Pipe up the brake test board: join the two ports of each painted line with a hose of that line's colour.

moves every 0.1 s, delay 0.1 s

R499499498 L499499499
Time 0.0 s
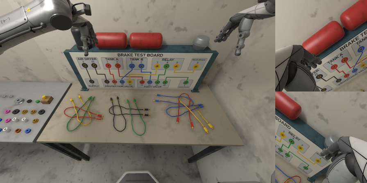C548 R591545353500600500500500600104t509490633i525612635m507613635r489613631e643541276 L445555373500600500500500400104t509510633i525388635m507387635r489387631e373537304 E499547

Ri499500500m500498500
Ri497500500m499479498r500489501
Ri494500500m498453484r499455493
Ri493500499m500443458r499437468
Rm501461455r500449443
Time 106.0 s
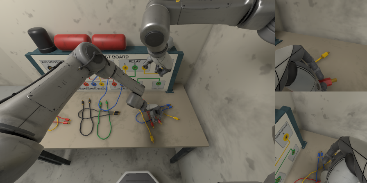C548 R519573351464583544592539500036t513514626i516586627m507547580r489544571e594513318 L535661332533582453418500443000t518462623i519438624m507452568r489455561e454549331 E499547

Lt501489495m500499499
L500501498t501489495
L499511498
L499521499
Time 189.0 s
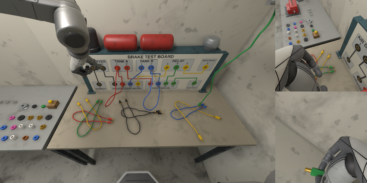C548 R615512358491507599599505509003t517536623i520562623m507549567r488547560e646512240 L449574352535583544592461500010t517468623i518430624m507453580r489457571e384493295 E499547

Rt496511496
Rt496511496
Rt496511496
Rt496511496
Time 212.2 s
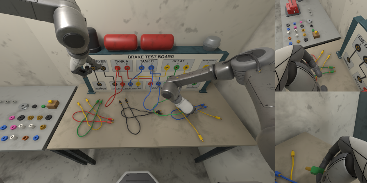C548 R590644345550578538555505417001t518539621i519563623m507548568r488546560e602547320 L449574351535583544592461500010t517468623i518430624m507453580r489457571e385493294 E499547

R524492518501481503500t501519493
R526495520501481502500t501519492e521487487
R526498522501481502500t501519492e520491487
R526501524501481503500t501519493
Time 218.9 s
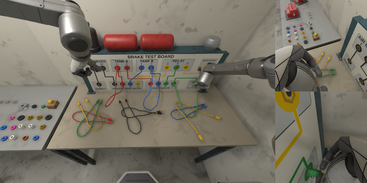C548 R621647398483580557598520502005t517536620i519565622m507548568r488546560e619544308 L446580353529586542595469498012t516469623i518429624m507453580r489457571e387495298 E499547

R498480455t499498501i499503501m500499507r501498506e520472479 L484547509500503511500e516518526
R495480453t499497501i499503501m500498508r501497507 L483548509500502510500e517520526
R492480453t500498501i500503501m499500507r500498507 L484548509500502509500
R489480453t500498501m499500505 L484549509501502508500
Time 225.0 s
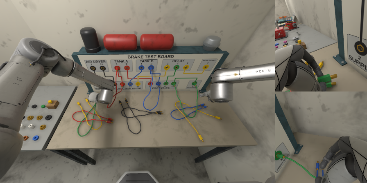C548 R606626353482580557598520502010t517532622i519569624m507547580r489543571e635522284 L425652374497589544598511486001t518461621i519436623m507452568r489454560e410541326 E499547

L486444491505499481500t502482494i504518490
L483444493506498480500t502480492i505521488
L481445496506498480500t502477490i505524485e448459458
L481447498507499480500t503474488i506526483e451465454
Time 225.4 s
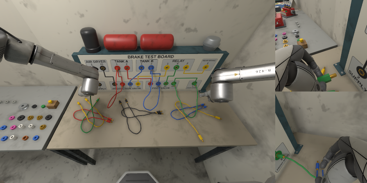C548 R607626353482580557598520502010t517532622i519569624m507547580r489543571e636522284 L420630372519584552598485488001t518461621i519436623m507452568r489454560e389522313 E499547

L482449499507499480500t503471486i507528480
L483451499507499481500t503472486
L484452500508499481500t503472486
L487453501508499482500t503472487
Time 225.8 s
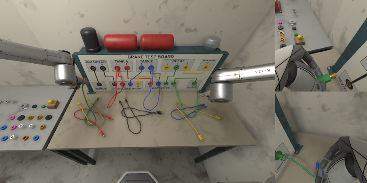C548 R607626353482580557598520502010t517532622i519569624m507547580r489543571e636522285 L415612373537572559592463487000t518460621i519436623m507452568r489454560e374514298 E499547

L492461500506499487500t503472487e481491467
R500499499 L496471500504499493500t503472487
L500484500t503472487
Lt503472486
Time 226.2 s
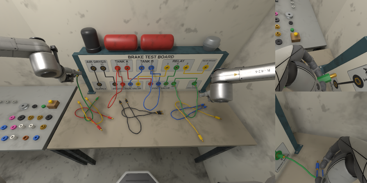C548 R607626353483580557598520502010t517532622i519569624m507547580r489543571e636522285 L412596374546561565585450485000t518460621i519436623m507452568r489454560e364510282 E499547

Lt503472486
Lt503472486
Lt502472487
Lt502472487
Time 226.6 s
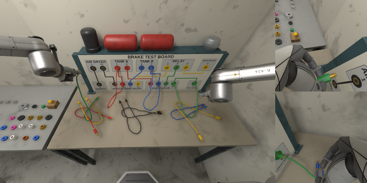C548 R607626353483580557598520502010t517532622i519569624m507547580r489543571e636522285 L412596374546561565585450485000t518460621i519436623m507452568r489454560e364509282 E499547

L500499498t502472487
Lt502472486
L500499498t502472486
Lt502472486
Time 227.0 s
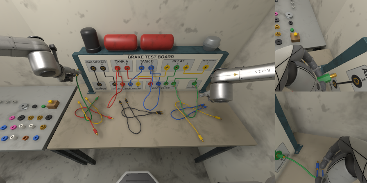C548 R607626353483580557598520502010t517532622i519569624m507547580r489543571e636522285 L412596374546561565585450485000t518460621i519436623m507452568r489454560e364510282 E499547

L500499498t502472487
Lt502472487
Lt502472487
Lt502472486
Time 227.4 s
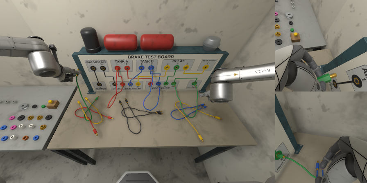C548 R607626353483580557598520502010t517532622i519569624m507547580r489543571e636522285 L412596373546561565585450485000t518460621i519436623m507452568r489454560e364510282 E499547

Lt502472486
Lt502472486i507529480
R499498499500499500500t500499500i499501500 Lt502472487
R496497500501496499500 Lt502472487
R491495501502492499500 Lt502472487
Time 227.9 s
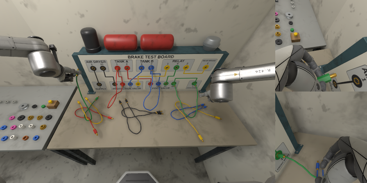C548 R606626354482580557598519505011t517532622i518570624m507547580r489543571e636522284 L412596373546561565585450485000t518460621i519436623m507452568r489454560e364510282 E499547

R482495501503487499500 Lt502472486
R473495501504483499500 Lt502472486
R462496501505481499500 Lt502472487
R454496501505481499500e489502517 Lt502472487
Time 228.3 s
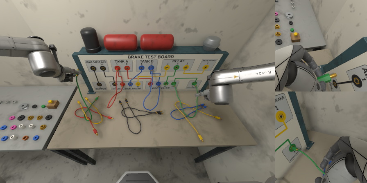C548 R597624355472578556596517523011t517531622i518570624m507547580r489543572e636522284 L412596373546561565585450485000t518460621i519436623m507452568r489454560e364510282 E499547

R448496501505482500500e484502523 Lt502472487
R445496501505483500500e483504525 Lt502472487
R444497500504484500500e479507528 Lt502472487
R445498500504485501500e476506529 Lt502472487
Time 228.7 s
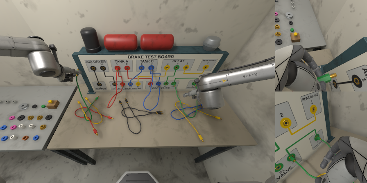C548 R573623356458575552585513550011t517531622i518570624m507547580r489543572e629524295 L412596373546561565585450485000t518460621i519436623m507452568r489454560e364509282 E499547

R445499500504486501500e475509529 Lt502472487
R445498501503487501500e473510528 Lt502472487
R445498500503487501500e470509528 Lt502472487
R445499500503487501500e469508527 Lt502472487
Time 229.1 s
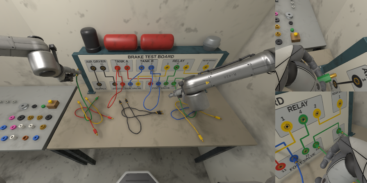C548 R549622356448572546574511566011t517531622i518570624m507547580r489543572e618526307 L412596373546561565585450485000t518460621i519436623m507452568r489454560e364509281 E499547

R445499500503488501500e468509526 Lt501472487
R445499500503488502500e467510524 Lt501472487
R445499500503488502500e465508523 Lt501472487
R446500500503488502500 Lt501472487
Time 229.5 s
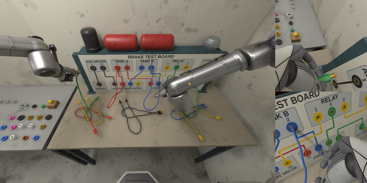C548 R529622357440570540563510577011t517531622i518570624m507547580r489543572e608529315 L412596373546561565585450485000t518460621i519436623m507452568r489454560e364509281 E499547

R446500500503488502500 Lt501472487
R446500500503488502500e463509517 Lt501472487
R446500500502489502500 Lt501472487
R445500500502488502500 Lt501472487
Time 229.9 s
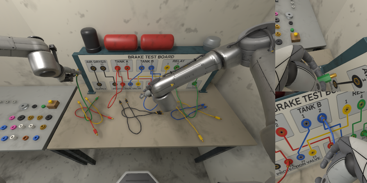C548 R502623358432567531547508588011t517531622i518570624m507547580r489543572e589534325 L412597373546561565585450485000t518460621i519436623m507452568r489454560e364510281 E499547

R445500500503488502500 Lt501472487
R446500500503488502500e466509509 Lt501472487
R447501500502488503500e464508508 Lt501472487e501502502
R446501500502487503500e468510506 Lt501472487
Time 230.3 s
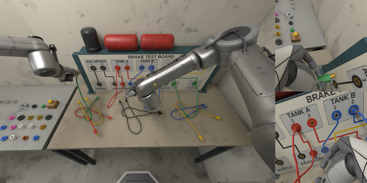C548 R482622358427565522533506594011t517531622i518570624m507547580r489543572e578536328 L412596373546561565585450485000t518460621i519436623m507452568r489454560e364509281 E499547

R446500500502487503500e479527505 Lt501472487e502498504
R447502499502487503500e488542502 Lt501472487
R447502500503486504500e489544501 Lt501472487
R447504500503485504500e481537500 Lt501472487
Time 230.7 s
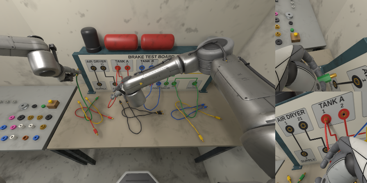C548 R456624358421561507512504599011t517531622i518570624m507547580r489543572e566550331 L413596373546561565585450485000t518460621i519436623m507452568r489454560e365509281 E499547

R446503500502484504500e474528499 Lt501472487
R447504500502483505500e469521498 Lt501472487
R452505500502482505500e469519497 Lt501472487
R459506499502483505500e474523495 Lt501472487
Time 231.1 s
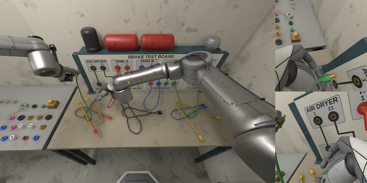C548 R435626357418557492491502600011t517531622i518570624m507547580r489543572e557558330 L413596373546561565585450485000t518460621i519436623m507452568r489454560e365509281 E499547

R470506498501489503500e477521495 Lt501472487
R480505498500495502500e483517495 Lt501472487
R491502498e490510497 Lt501472487
R499500499e495504499 Lt501472487
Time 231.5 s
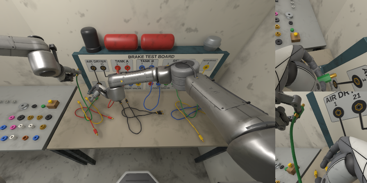C548 R423628357418554481477500597011t517531622i518570624m507547580r489543572e548565329 L413596373547561565585450485000t518460621i519436623m507452568r489454560e365509281 E499547

Lt501472487
Lt500472487
Lt500472487
Lt500472487
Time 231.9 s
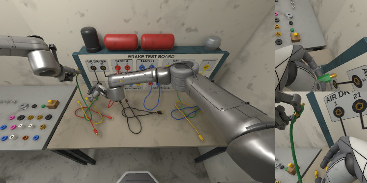C548 R423628357418554481477500597011t517531622i518570624m507547580r489543572e548565329 L413596373547561565585450485000t518460621i519436623m507452568r489454560e365509281 E499547

R502499499 Lt500472487
R503499499 Lt500472487
Lt500472487
Lt500472487
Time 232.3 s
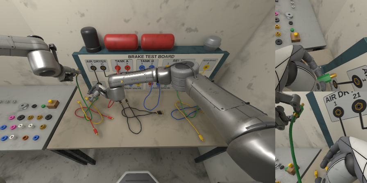C548 R423628357418554481477500597011t517531622i518570624m507547580r489543572e548566329 L413596373547561565585450485000t518460621i519436623m507452568r489454560e365509281 E499547

Lt500472487
Lt500472487
Lt500472486i507529479
R503499485e506512498 Lt500472486
R505499466e519532493 Lt500472487
R496499464e511541489 Lt500472487
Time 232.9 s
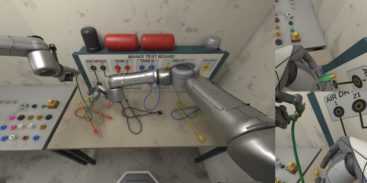C548 R424629351418554481478500597011t517531622i518570624m507547580r489543572e552572327 L413596373547561565585450485000t518460621i519436623m507452568r489454560e365509281 E499547

R479498476i500499500e487530489 Lt500472487
R470499487t501503500i501496500 Lt500472487
R473500492t501504500i501495500 Lt500472487
R484500496t501504500i501495500 Lt500472487
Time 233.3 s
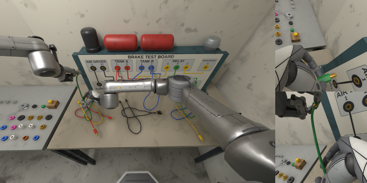C548 R415629345418554481477500597008t517533622i518568624m507547580r489543572e547580325 L413596373546561565585450485000t518460621i519436623m507452568r489454560e365509282 E499547

R495500498t501504500i500495500 Lt500472487
R502501500t501504500i500495500 Lt500472487
R503504500t500504500i500495500 Lt500472487
R502509501t501504501i501495500 L501491497t500472487
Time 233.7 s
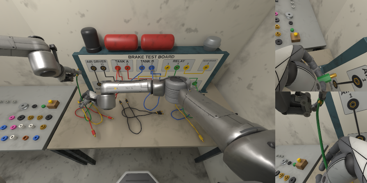C548 R413630344418554481477500597000t518538622i519562624m507547580r489543572e543580324 L413596373546561565585450485000t518460621i519436623m507452568r489454560e365509282 E499547

R501514503t501504501i501495500 L500480495t500472487
R502521505t501505500i501495499e497515493 L502464491503499501500t500472487
R503526506t501506500i500495499e497524489 L504452487507498504500t500472487
R504530508t501506500i500495499e496529486 L506445484510496506500t499473487
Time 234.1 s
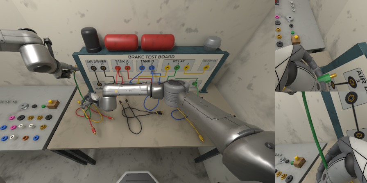C548 R413637346418554481477500597000t518543623i520557624m507547580r489543572e543584322 L413586371545559567586451485000t518460621i519436623m507452568r489454560e364507277 E499547

R504531509t501506500e494527485 L507444484511495507500t499473487
R503528508t501504498i501497498e492521487 L507444484512495506500t499472487
R502521506501500500500t501507496i501493496m500500498r500501498e493516489 L506444484512496506500t499472487
R501512502t501510495i502490494m500500496r500500497 L507445484512496507500t499473487
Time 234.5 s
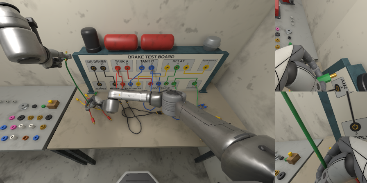C548 R414649350418554481477500597000t519545623i520557625m507547580r489543571e541595317 L414563365536551578591462483000t518460621i519436623m507452568r489454560e362502268 E499547

Rt501511496i502490495r500500497 L508444483512495507500t499473487
Rt501511496i502490495m500500497r500500497 L509444484513495506500t499473487e505486492
Rt501510496m500500497r500500497 L509444484513495506500t499473487e507484493
Rt501510496m500500497r500500497 L509444485513495507500t499473487
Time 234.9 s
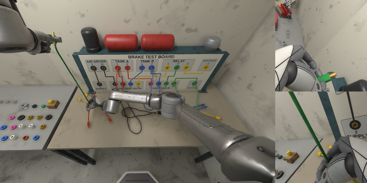C548 R414651351418554481477499597000t519546623i520556624m507547574r489544567e541597315 L417538359526538589595474483000t518460621i519436623m507452568r489454560e363496262 E499547

R502501499t501510496m500500497r500501497 L509442485514495507500t499473487
Rt501510496m500500497r500501497 L509443487514495507500t499473487
Rt501510496m500500497r500501497 L508445488514494507500t499473487e512483500
Rt501510496m500501497r500501497 L507444490514494507500t499473487e513482499
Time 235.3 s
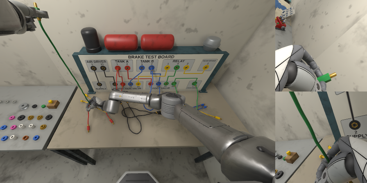C548 R414651351418555481477500597000t519546623i520556624m507547570r489545563e541597315 L419515354516522596598486487000t518460621i519436623m507452568r489454560e366489260 E499547

Rt501510496 L507443492515494507500t499473487e512483499
Rt501510496m500501499r500501499 L505452494511496505500t499473487e509488500
Rt501510496m500501499r500501499 L503465496506498502500t499473487e505493498
Rt501510496 L501481498t499473487
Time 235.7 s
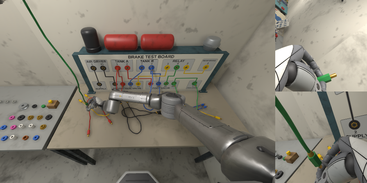C548 R414651351418554481477500597000t519546623i520556624m507548568r489546561e540597315 L420495352510508599599495491000t518460621i519436623m507452568r489454560e369484259 E499547

Rt500504498i500496498 L501492499t499473487
Rt500502499i500497499m500499504r500499503 L501498499501500501500t499473487
Rt500501499i500498499m500499507r500498506 L502499499t499473487
Ri501498498m500499507r500498506 Lt499473487
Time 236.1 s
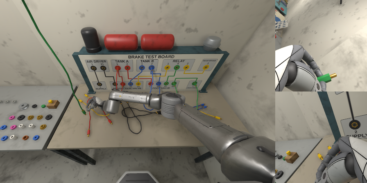C548 R414651351418555481477500597000t519544623i519557625m507548570r489545562e541597315 L420493352509507599599495491000t518460621i519436623m507452568r489454560e370484258 E499547

Rm500500505r500499505 Lt499473487
Rt501504498i501496498 Lt499473487
Rm500500501r500501500 L502499498t499473487
Rm500500499r500500498 L503499498t498473487
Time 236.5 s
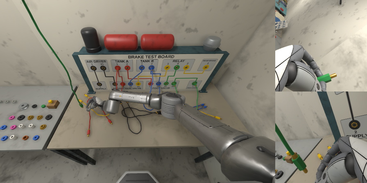C548 R414651351418554481477500597000t519545623i520557624m507547576r489544568e541597315 L420493352509507599599495491000t518460621i519436623m507452568r489454560e370484258 E499547

Rm500500498r500500498 Lt498473487
Lt498473487
Rt501503499i501497498 Lt498473487
Lt498473487
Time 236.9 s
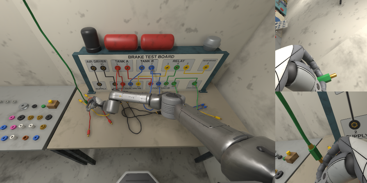C548 R414651351418554481477500597000t519545622i520557624m507547574r489544566e541597315 L420493352509507599599495491000t518460621i519436623m507452568r489454560e370483259 E499547

Ri500497498 Lt498473487
Lt498473487
Rt500502499 Lt498473487
Ri501498499 Lt498473487
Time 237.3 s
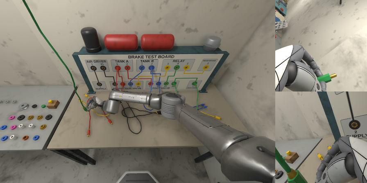C548 R414651351418554481477500597000t519544623i520557624m507547574r489544566e541597315 L420493352509507599599495491000t518460621i519436623m507452568r489454560e370483259 E499547

Lt498473487
Lt498473487
Lt498473487
Lt498473487
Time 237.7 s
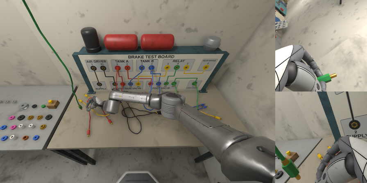C548 R414651351418554481477500597000t519544622i520557624m507547574r489544566e541597315 L420493352509507599599495491000t518460621i519436623m507452568r489454560e370483259 E499547

Lt498473487
Lt498473487
Lt498473487
Lt498473487
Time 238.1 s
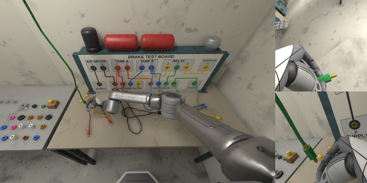C548 R414651351418554481477500597000t519544622i521557624m507547574r489544566e541597315 L420493352509507599599495491000t518460621i519436623m507452568r489454560e370483259 E499547

Lt498473487
Lt498473487
Lt498473487i507530478
Lt498473487
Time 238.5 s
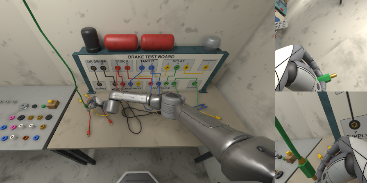C548 R414651351418554481477500597000t519544622i521557624m507547574r489544566e541597315 L420493352509507599599495491000t518460621i519436623m507452568r489454560e370483259 E499547

Lt498473487
Lt498473487
Lt497473487
Lt497473487
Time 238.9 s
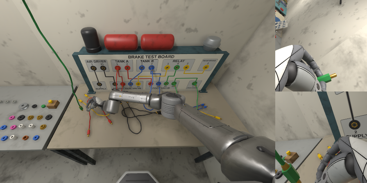C548 R414651351418554481477500597000t519544622i521557624m507547574r489544566e541597315 L420493352509507599599495491000t518460621i519436623m507452568r489454560e370483259 E499547

Lt497473487
Lt497473487
Lt497473487
Lt497473487
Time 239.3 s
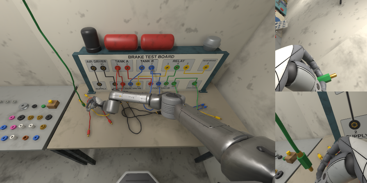C548 R414651351418554481477500597000t519544622i521557624m507547574r489544566e541597315 L420493352509507599599495491000t518460621i519436623m507452568r489454560e370483259 E499547

Lt497473487
Lt497473487
Rt500502499 Lt497473487
Lt497473487
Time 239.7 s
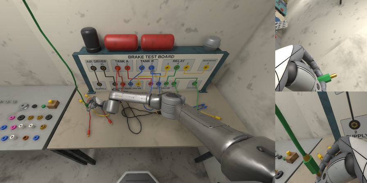C548 R414651351418554481477500597000t519544622i521557624m507547574r489544566e541597315 L420493352509507599599495491000t518460621i519436623m507452568r489454560e370483259 E499547

Lt497473487
Lt497473487
Lt497473487
Lt497473487
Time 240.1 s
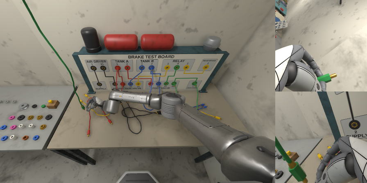C548 R414651351418554481477500597000t519544622i521557624m507547574r489544566e541597315 L420493352509507599599495491000t518460621i519436623m507452568r489454560e370483259 E499547

R506493498t500500499i500500499 Lt497473487
R513485496t499493500i499507500m500500503r500500502 Lt497473487
R523474494t498486500i498514500m500500505r500499505 Lt497473487
R531465491t498486500i498514500m500500505r500499505 Lt497473487
